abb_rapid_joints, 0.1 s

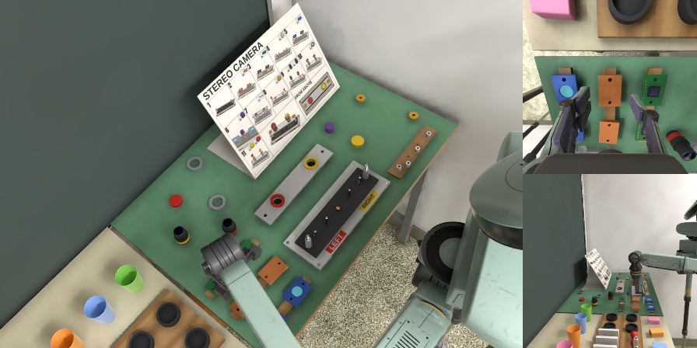R joints -80 102 80 112 75 95 73, 637 167 878, 0 0 -100, 96 -28 0, 64. Torso joints 588. Base. Camera 323 447 2007, 30 -45 -84, -91 -40 -11
MoveAbsJ [-80.0,101.9,80.1,112.3,75.0,94.6,72.5], vmax, fine, tool0;
g_MoveTo 63.7;
Set_torso [588.2];
Set_base [0.0,0.0,0.0];

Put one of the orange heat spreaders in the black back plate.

MoveAbsJ [-80.0,101.6,80.5,112.5,75.4,94.3,72.4], vmax, fine, tool0;
